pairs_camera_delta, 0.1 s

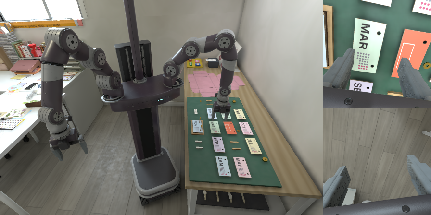R -394 206 746, 5 80 60, 94 -24 23, 94. L 378 73 1095, 5 80 60, 99 2 -11, 72. Base. Camera 1621, -5 -80 -59

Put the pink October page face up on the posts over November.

R: position x=+0 y=+0 z=+0 rotation rx=-0.1 ry=+0.0 rz=+0.0 | L: position x=+26 y=+3 z=-1 rotation rx=-0.1 ry=+0.2 rz=-0.3 | base forward=+0 left=+0 turn_left=+0.0
